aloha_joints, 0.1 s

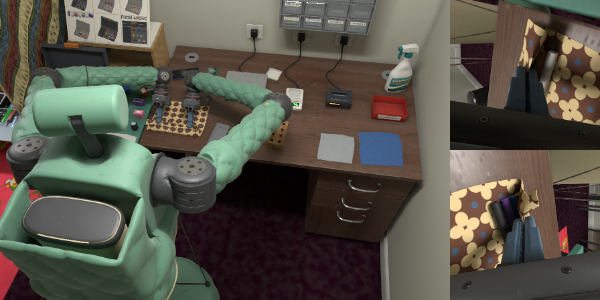R joints 71 25 -97 83 112 -96 -32, 670 -35 199, -71 0 -71, -71 0 71, 2. L joints 73 31 -101 85 113 -96 -37, 675 115 199, -70 0 -71, 71 1 -70, 2. Torso joints 699. Base. Camera -483 -491 1673, 57 15 -81, 19 -98 -5
[1.280, 0.541, -1.755, 1.481, 1.970, -1.673, -0.641, 0.02, 1.241, 0.430, -1.701, 1.441, 1.959, -1.683, -0.564, 0.02, 0.699, 0.000, 0.000, 0.000]

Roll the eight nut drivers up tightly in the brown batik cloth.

[1.280, 0.542, -1.755, 1.482, 1.971, -1.674, -0.641, 0.13, 1.241, 0.432, -1.701, 1.443, 1.960, -1.684, -0.564, 0.13, 0.699, 0.000, 0.000, 0.000]
